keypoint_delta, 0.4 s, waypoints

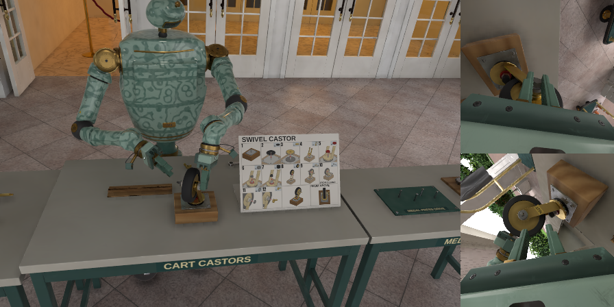R -188 738 1110, 79 32 -53, -3 87 48, 32. L -52 737 1021, -11 93 -35, -21 -37 -91, 15. Base. Camera 902, 3 50 86, 100 -6 0

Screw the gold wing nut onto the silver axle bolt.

R539456560498591554470565579 L500500500502506514496495486 B500500500
